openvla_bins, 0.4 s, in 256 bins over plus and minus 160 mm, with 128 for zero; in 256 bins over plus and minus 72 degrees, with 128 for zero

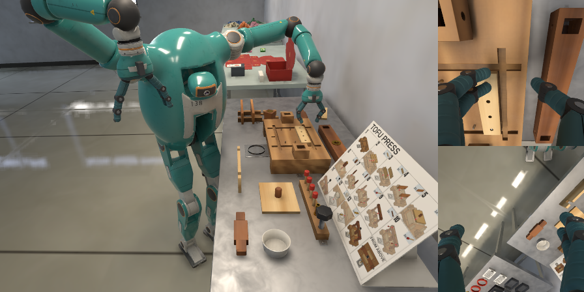R -207 -103 746, 5 86 51, 80 -34 50, 126, tips 0 -75 146, 12 74 147, -12 74 147. L 422 -125 1271, 4 86 51, 99 1 -11, 55, tips 0 36 145, 12 -35 146, -12 -35 146. Base. Camera 1418, -5 -86 -51

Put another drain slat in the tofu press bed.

128 128 128 128 128 128 255 128 128 128 128 128 128 128 128 128 166 94 182 128 134 131 111 128 128 128 128 128 128 128 128 128 128 128 128
